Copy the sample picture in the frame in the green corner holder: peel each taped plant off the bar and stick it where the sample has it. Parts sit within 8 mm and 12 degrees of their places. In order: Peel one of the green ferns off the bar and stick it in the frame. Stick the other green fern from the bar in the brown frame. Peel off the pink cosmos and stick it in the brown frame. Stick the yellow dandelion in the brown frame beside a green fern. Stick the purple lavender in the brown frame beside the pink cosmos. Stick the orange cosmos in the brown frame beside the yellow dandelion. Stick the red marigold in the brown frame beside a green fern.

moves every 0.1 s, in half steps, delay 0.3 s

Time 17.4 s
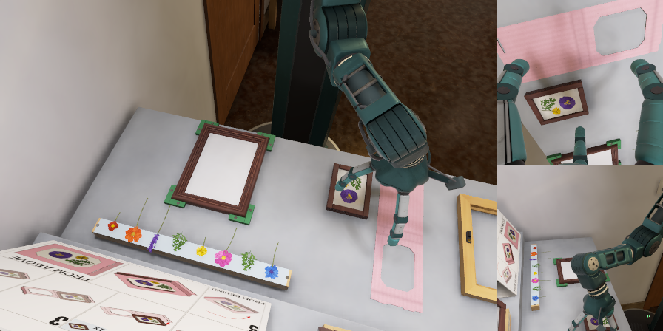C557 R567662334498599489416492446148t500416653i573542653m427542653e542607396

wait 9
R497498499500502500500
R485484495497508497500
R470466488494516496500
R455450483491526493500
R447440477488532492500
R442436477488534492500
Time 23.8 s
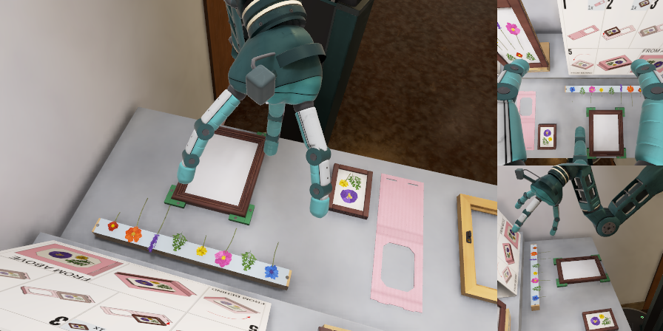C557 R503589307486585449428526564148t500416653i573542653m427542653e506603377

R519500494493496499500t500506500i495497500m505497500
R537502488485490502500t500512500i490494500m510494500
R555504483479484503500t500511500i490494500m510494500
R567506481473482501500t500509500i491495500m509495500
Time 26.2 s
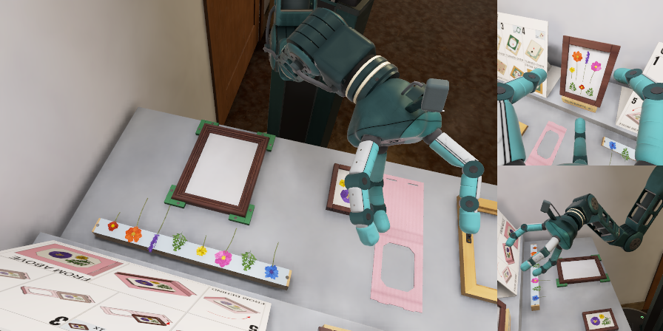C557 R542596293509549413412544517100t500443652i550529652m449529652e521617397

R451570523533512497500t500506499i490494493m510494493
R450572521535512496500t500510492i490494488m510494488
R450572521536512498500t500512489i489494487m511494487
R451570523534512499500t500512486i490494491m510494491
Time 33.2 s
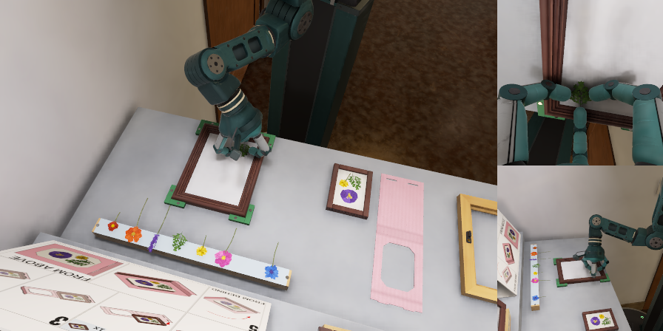C557 R498677379507600507418502558028t500477636i519511636m481511636e523624434

hold
hold
hold
R500496500
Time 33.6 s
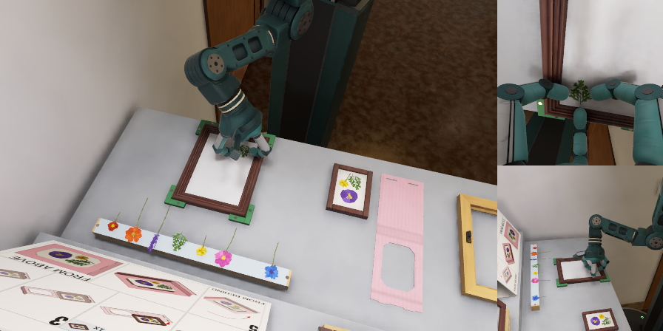C557 R498677379507600507418502558035t500474636i522513636m478513636e523624434

R500492500
hold
hold
hold
R501498502500506504500t500506501i496498501m504498501
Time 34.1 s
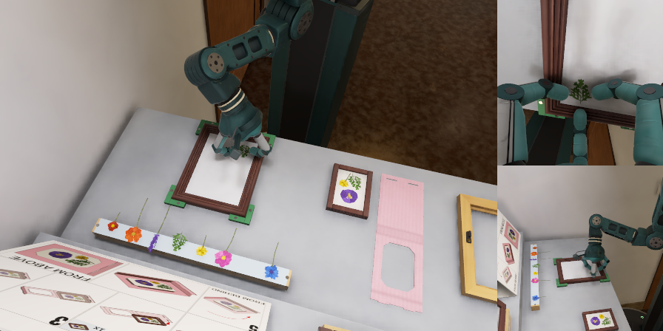C557 R498676379507600507418502558036t500474636i523513636m477513636e523624434

R499498503502512508500
R499500503502516512500i496498500m504498500
R500500504503518517500t500503500i495497500m505497500
R500500504503520517500t500503500
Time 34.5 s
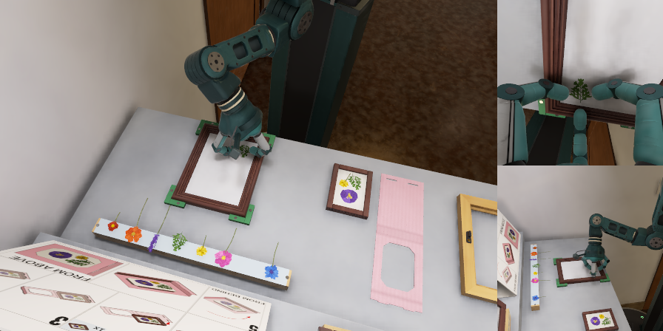C557 R498676379505600507420500560031t500477636i521512637m479512637e524624435

R500498504503520517500t500500498i497498498m503498498
R499498503502518515500t500501500i498499500m501499500
R501500502501514511500t500500499i498499499m502499499
R500506500501508506500t500503499i496498498m504498498
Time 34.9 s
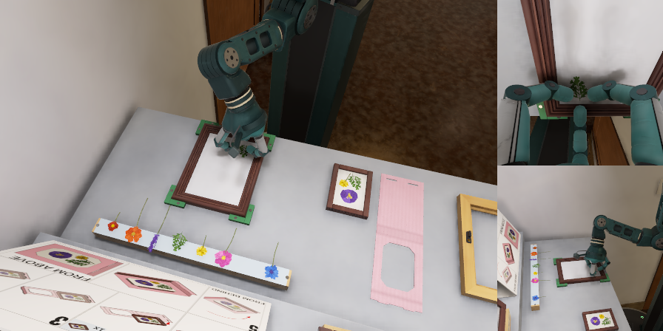C557 R497676380494599510432488572020t500482636i516509637m484509636e527624440

R500510500t500501500i499500500m501500500
R501512502i501501501m499501501
R500512500
R501510502t500499501
